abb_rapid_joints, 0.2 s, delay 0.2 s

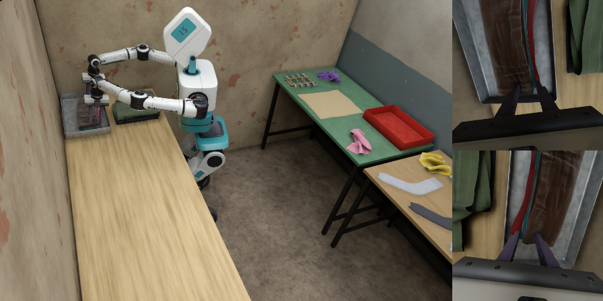R joints 97 22 -102 47 -80 77 -79, 668 -227 867, 16 4 -99, 96 22 17, 44. L joints 96 -2 -100 44 93 -82 -31, 624 18 867, 16 4 -99, -96 -22 -17, 44. Torso joints 280. Base. Camera 273 1724 2134, -20 -73 -66, -98 17 11
T_ROB_R: MoveAbsJ [96.6,22.0,-102.4,46.6,-80.4,77.5,-79.3], vmax, fine, tool0;
T_ROB_R: g_MoveTo 44.3;
T_ROB_L: MoveAbsJ [96.0,-2.3,-100.0,44.0,93.3,-82.2,-30.6], vmax, fine, tool0;
T_ROB_L: g_MoveTo 44.4;
Set_torso [279.6];
Set_base [0.0,0.0,0.0];

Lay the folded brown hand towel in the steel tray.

T_ROB_R: MoveAbsJ [96.6,21.6,-102.4,45.9,-80.3,78.2,-79.5], vmax, fine, tool0;
T_ROB_L: MoveAbsJ [96.0,-2.6,-99.9,43.3,93.6,-82.8,-31.0], vmax, fine, tool0;
Set_base [-0.2,0.0,0.0];
